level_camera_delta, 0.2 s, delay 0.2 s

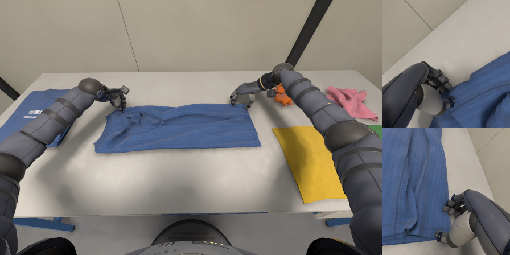R 238 524 544, 0 100 1, -92 -1 40, 42, tips 15 18 124, 21 75 125, 4 76 126, -12 76 121, -28 79 110. L -330 525 531, 0 100 1, 7 1 -100, 16, tips 16 -31 124, 21 -63 125, 4 -61 125, -13 -58 121, -28 -60 109. Base. Head 0 52. Camera 1343, 0 79 62, 100 0 0

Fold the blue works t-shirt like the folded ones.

R500503500500500500501t501500500i501501500m500500499r500501500l500500500 L492494500500500500508t499505501i500496500m500494501r500491500l500491500 B500500500 E500500
